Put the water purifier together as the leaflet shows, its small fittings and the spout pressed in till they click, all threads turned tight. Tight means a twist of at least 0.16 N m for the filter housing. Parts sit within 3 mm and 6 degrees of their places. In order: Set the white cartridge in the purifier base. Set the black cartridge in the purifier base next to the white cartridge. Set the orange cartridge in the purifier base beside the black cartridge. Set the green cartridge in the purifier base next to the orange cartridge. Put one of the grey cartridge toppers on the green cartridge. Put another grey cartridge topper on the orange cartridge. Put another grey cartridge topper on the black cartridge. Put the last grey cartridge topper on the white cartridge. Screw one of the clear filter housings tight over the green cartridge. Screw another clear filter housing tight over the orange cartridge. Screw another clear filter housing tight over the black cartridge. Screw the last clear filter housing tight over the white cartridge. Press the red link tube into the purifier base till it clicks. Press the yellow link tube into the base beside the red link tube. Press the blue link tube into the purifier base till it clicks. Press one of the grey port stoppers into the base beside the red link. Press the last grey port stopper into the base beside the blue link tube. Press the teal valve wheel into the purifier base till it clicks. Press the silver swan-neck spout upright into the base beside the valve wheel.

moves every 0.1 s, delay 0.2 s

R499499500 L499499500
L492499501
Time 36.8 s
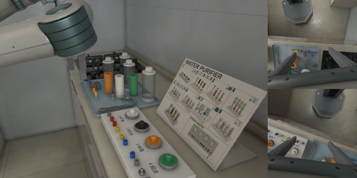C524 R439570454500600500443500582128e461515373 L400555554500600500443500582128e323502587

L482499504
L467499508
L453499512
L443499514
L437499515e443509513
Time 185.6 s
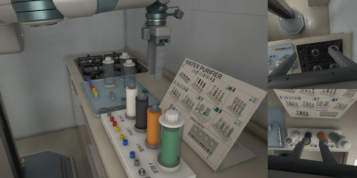C524 R514563434501600500533500406054e446499380 L378521635500600500461500592128e309488670

R484501570500485501500
R484501570501485501500
R483501570501485500500e526495536
R483501570501485500500e527495540
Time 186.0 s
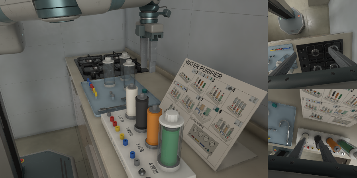C524 R509564457500600499549500413054e454498389 L379521635500600500461500592128e309488670

R484501569501485500500e527493544
R484501570500484500500
R484502570500484500500
R484502570500485500500
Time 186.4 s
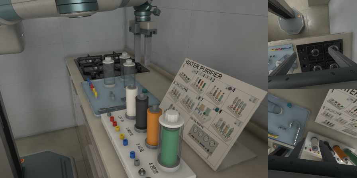C524 R505565476500600500561500421054e463496402 L378521635500600500461500592128e309488670

R484501569501485500500
R484501569501485500500
R484501569501485500500
R484501570501485500500e517498563
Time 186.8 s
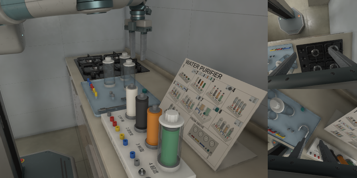C524 R500565501500600499575500434054e470496419 L378521636500600500461500592128e309488670

R484501570500485500500
R484501569500485500500
R484502569500485500500
R484502568501485500500
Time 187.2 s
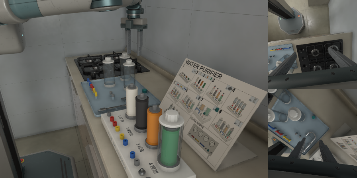C524 R495566524500600499585500447054e475495439 L378521636500600500461500592128e309488670

R485504566501485500500
R486507561501486500500
R488516549501487499500
R491525536501489499500
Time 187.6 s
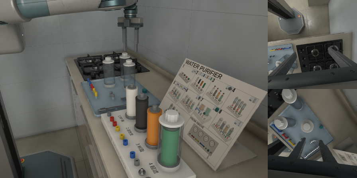C524 R491567543499600499591500460054e476497459 L378521636500600500461500592128e309488670

R494530521501492499500
R498528510
R499520503
hold
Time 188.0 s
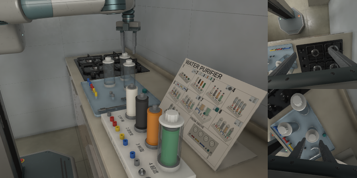C524 R489576553500600499595500469054e476502468 L378521636500600500461500592128e309488670

hold
hold
hold
hold
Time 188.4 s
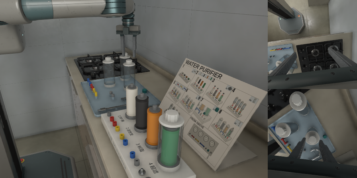C524 R489578553500600500595499469054e476503469 L378521636500600500461500592128e309488670

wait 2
R500499497
hold
R500500497
hold
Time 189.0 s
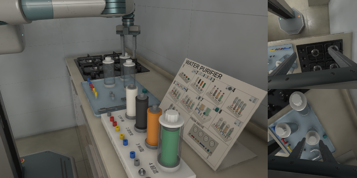C524 R489579553500600500595499469054e476503468 L378521636500600500461500592128e309488670

hold
R499499498
hold
R499500499
R499505499500500501500
R499512500
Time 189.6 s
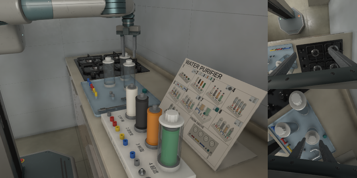C524 R489579552500600500595500469054e476503468 L378521636500600500461500592128e309488670

R499519500
R499522499e500509504
R500519499e499509502
R500514499
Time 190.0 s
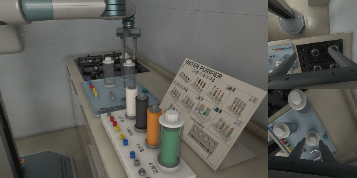C524 R489584553499600499595500469054e476506469 L378521636500600500461500592128e309488670

R499508498
R499504498
hold
R500499499501500500460
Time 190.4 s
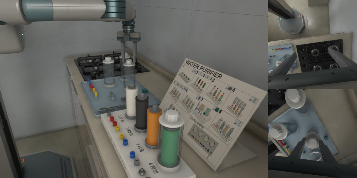C524 R489588553499600500595500469054e476508469 L378521636500600500461500592128e309488670

R500499499501500500460
R499499499500500500464
hold
R499499499
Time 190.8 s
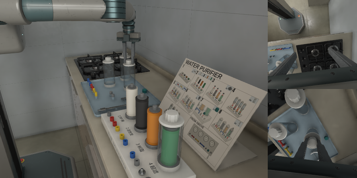C524 R489588553499600500595501469035e476508469 L378521636500600500461500592128e309488670

hold
hold
R500487498
R500475497500499500500
R501458493501494500500
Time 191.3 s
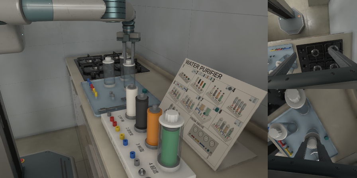C524 R489588553499600499595501469035e476508469 L378521636500600500461500592128e309488670

R501449486500488500500
R504448472500482500500
R506452458500479500500
R509460445500478500500
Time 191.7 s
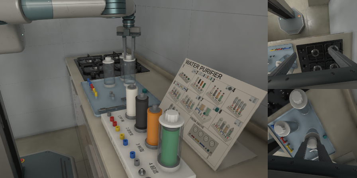C524 R489576551500600500597500477035e476500465 L378521636500600500461500592128e309488670

R510464437500477500500
R511467433500477500500
R511468432500476501500
R511468432500476501500e490486442
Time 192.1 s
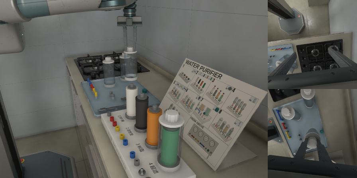C524 R492563534500600500600500501035e476495447 L378521636500600500461500592128e309488670

R510469433499476500500
R510469432499477500500
R511469432499477500500
R511468432500477500500
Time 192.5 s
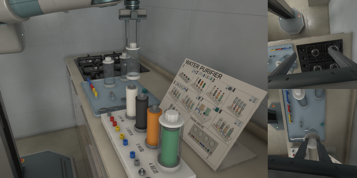C524 R496553513500600500596500527035e472490428 L378521636500600500461500592128e308488670

R511469432500476500500
R511468433500476500500
R510469432499476500500
R511470432499476500500e478495459
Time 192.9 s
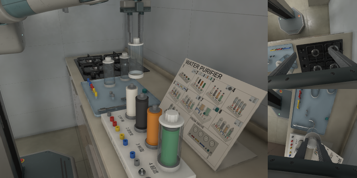C524 R500543492500600500586500551035e466489412 L378521636500600500461500592128e309488670

R511472431499476500500e478495462
R511476430500476500500
R511480429500476500500
R511483428500477500500
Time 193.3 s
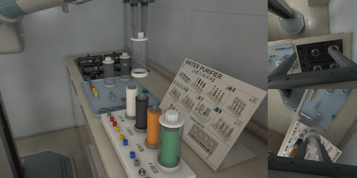C524 R504533467500600500567500574035e459488398 L378521636500600500461500592128e309488670

R511486428499477500500
R512487428499476500500
R511488428499476500500
R511488428500476499500
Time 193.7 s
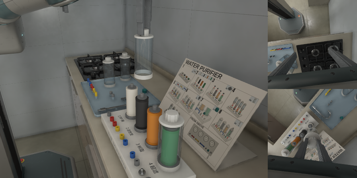C524 R508529445500600500546500589035e452490388 L378521635500600500461500592128e309488670

R511488428500477499500e481501479
R510490430500477499500
R510495435499478500500
R508507447499481500500
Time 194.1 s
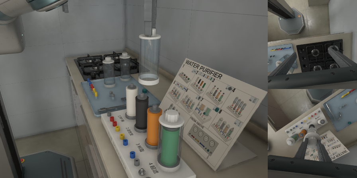C524 R512525422500600501522499598035e445491380 L378521635500600500461500592128e309488670

R506518461499484500500
R503526476499489499500
R501526487499493499500
R499519494
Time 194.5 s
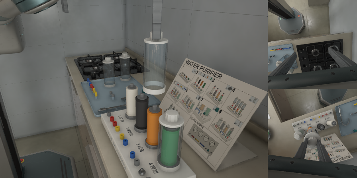C524 R515530407500600500503500600035e442493376 L379521635500600500461500592128e309488670

R499510498500498500500
hold
hold
hold
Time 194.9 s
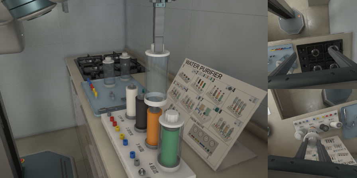C524 R515535406500600500500500600035e440495375 L378521635500600500461500592128e309488670

R498498501
hold
R498501501
R497506501
R497515501
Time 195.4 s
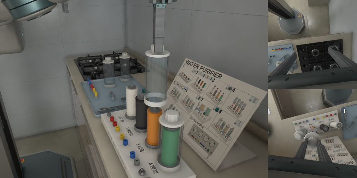C524 R515535406500600500500500600035e440495375 L378521635500600500461500592128e309488670

R498524500
R498534500
R499543500
R499550500
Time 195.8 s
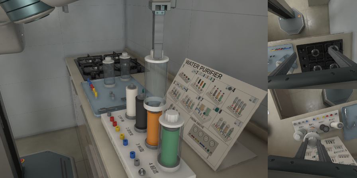C524 R515543406500600500500500600035e439497374 L378521635500600500461500592128e309488670

R499553500
R498552500
R498549500
R498543500e498507499
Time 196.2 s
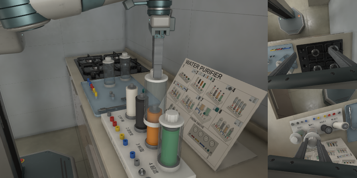C524 R515558406500600500500500600035e438502372 L379521635500600500461500592128e309488670

R499535500
R499527500
R499520500
R498514500
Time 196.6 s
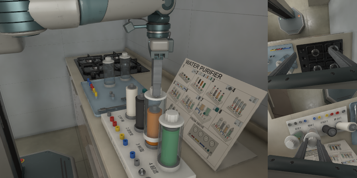C524 R515571406500600500500500600035e437504371 L379521635500600500461500592128e309487670

R497507501
R497502501500512500500
R498500501500532500500
R498500501500552500500
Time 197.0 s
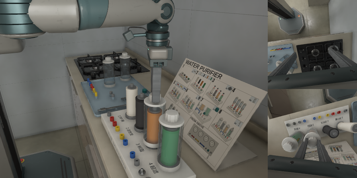C524 R514575406500600500502500600035e437505371 L378521635500600500461500592128e309487670

R498500501500564500500
R498500501500569500500
R498500501500570500500
R498500501500571500500e501498501 Le500500500
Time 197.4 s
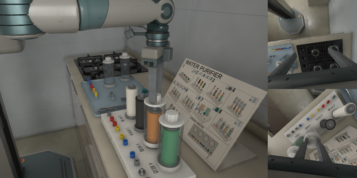C524 R514575406500600500559500581035e437506371 L379521635500600500461500592128e309487670

R498500501500571500500
R498500501500571500500
R498500501500571500500
R498500501500571500500
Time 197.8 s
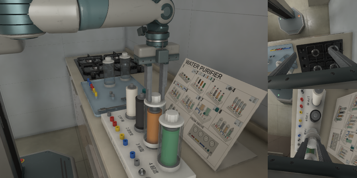C524 R514575406500600500600500508035e437505371 L378521635500600500461500592128e309487670

R498500501500571500500
R498500501500571500500
R498500501500572500500e501498501 Le501499500
R498500501500572500500
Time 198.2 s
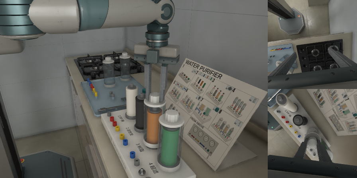C524 R514575406500600500583500444035e437506371 L378521635500600500461500592128e309487670

R498500501500571500500
R498500501500571500500
R498500501500571500500
R498500501500571500500
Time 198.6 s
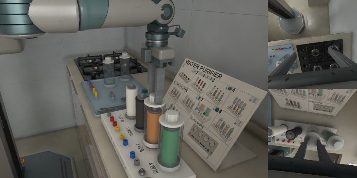C524 R514575406500600500520500402035e437505371 L378521635500600500461500592128e308487670

R498500501500571500500
R498500501500571500500e501498501 Le502500500
R498500501500571500500
R498500501500571500500
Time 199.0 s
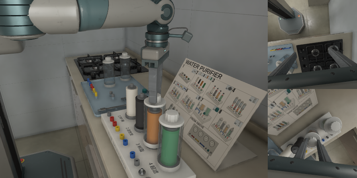C524 R514575406500600500445500416035e437506371 L378521635500600500461500592128e308487670

R498500501500571500500
R498500501500571500500
R498500501500572500500
R498500500500572500500
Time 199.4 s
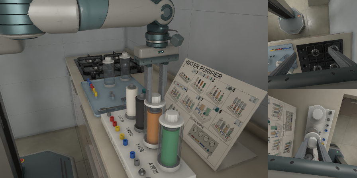C524 R514575406500600500402500478035e437505371 L379521635500600500461500592128e309487670

R498500500500571500500e501498501 Le501499500
R498500500500560500500
R498500501500539500500
hold
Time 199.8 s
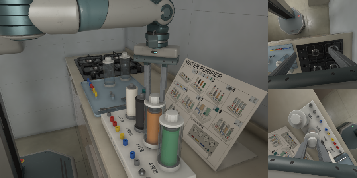C524 R514575406500600500414500551035e437505371 L378521635500600500461500592128e308487670

hold
hold
hold
R498498500500500500514
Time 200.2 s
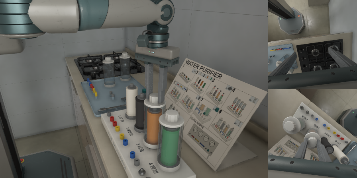C524 R514575406500600500424500565035e437505371 L378521635500600500461500592128e308487670

R498497500500497500500
R498497500500478500500
R498497500500457500500
R499498500500439500500
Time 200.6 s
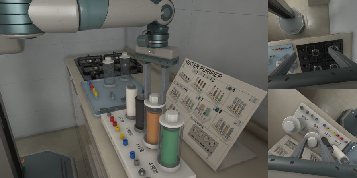C524 R514575406500600500417500556049e436505371 L378521635500600500461500592128e308487670

R499499500500431500500
R499499500500428500500
R499499500500427500500e501498501 Le501499500
R499498500500427500500
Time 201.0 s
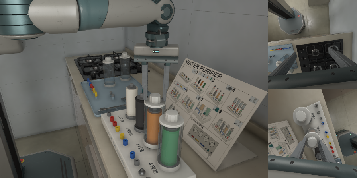C524 R514575406500600500400500495049e437506371 L378521635500600500461500592128e308487670

R499498500500427499500
R499499500500427499500
R499499500500427500500
R499499500500427500500
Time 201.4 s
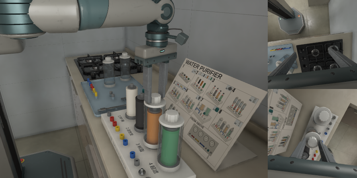C524 R514575406500600500442500419049e436505371 L378521635500600500461500592128e308487670

R499499500500427500500
R499499500500428500500e501498501 Le502500500
R498499500500428500500
R498499500500427500500
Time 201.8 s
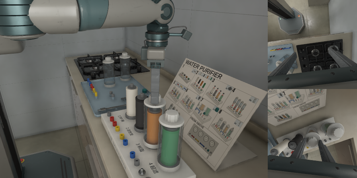C524 R514575406500600500508500400049e437506371 L379521635500600500461500592128e308487670

R499499500500427500500
R499499500500427500500
R499499500500427500500
R499499500500427500500e502499502
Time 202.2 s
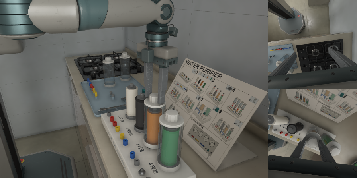C524 R514575406500600500583500444049e436505371 L378521635500600500461500592128e308487670

R499499500500427500500 Le503502501
R499498500500427500500
R499499500500427500500
R499499500500427500500e502498501 Le502500500
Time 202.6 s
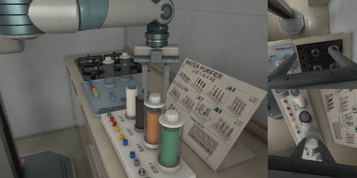C524 R514575406500600500598500520049e436505371 L378521635500600500461500592128e309488670

R498499500500427500500
R498499500500427500500
R498498500500427500500
R499499500500427500500
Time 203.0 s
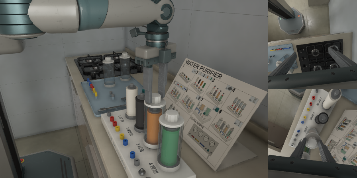C524 R514575406500600500554500584049e436505371 L378521635500600500461500592128e309488670

R499499500500431500500
R499499500500449500500
hold
hold
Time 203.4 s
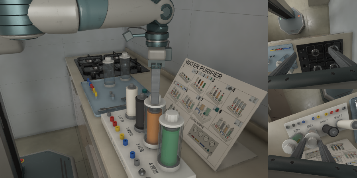C524 R514575406500600500492500600049e436506371 L378521635500600500461500592128e309488670

R499499500500496500460
R499499500500499500460
R499499500500500500460
R499499501500500500490
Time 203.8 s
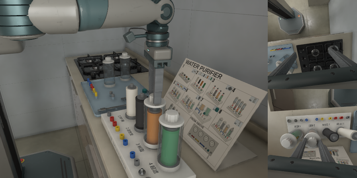C524 R514575406500600500482500598035e436506371 L378521635500600500461500592128e309488670

R499499501500504500490
R499499501500522500490
R499499501500544500500e502497501 Le502500500
R499499501500561500500
R499499500500569500500
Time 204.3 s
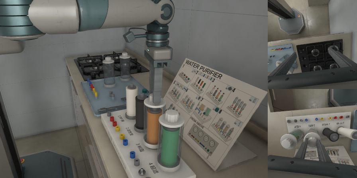C524 R514575406500600500500500600034e437506371 L378521635500600500461500592128e309488670

R499499500500572500500
R499499500500573500500
R499499500500573500500
R499499500500573500500
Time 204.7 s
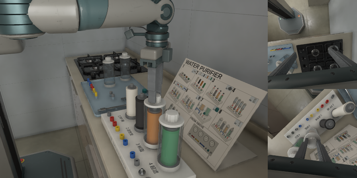C524 R514575406500600500570500572034e436505371 L378521635500600500461500592128e309488670

R499499500500573500500e502498502
R498499500500573500500
R498499500500573500500
R498499500500573500500
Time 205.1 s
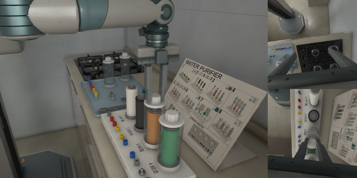C524 R514575406500600500599500510034e436505371 L379521635500600500461500592128e309487670

R498499500500573500500
R498499500500573500500
R498499500500573500500e502498502 Le502501500
R497499500500573500500
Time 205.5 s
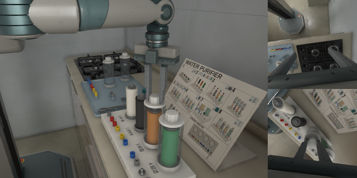C524 R514575406500600500577500436034e437506371 L379521635500600500461500592128e308487670

R497499500500573500500
R497499500500573500500
R497499501500573500500
R497499501500573500500
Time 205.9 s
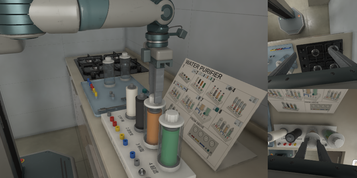C524 R515575406500600500507500400034e437505371 L379521635500600500461500592128e309488670

R497499501500573500500
R497499501500573500500e501498501 Le502500500
R497499501500573500500
R497499501500573500500
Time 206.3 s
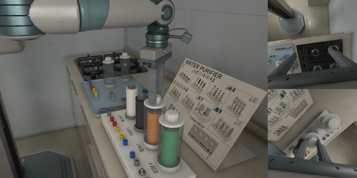C524 R515576406500600500433500425034e437506371 L379521635500600500461500592128e309488670

R498499501500573500500
R498499501500573499500
R498499501500573499500
R498499501500569499500
